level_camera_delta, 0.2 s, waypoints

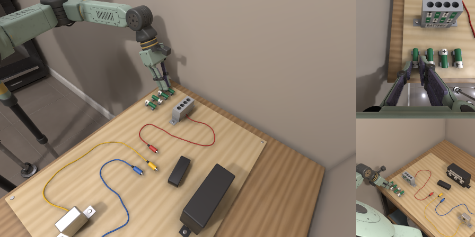R -9 501 601, 39 87 -31, -61 0 -79, 18. Base. Camera 530, 7 76 65, 100 -9 0

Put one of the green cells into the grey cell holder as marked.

R500501500500500500491 B500500500
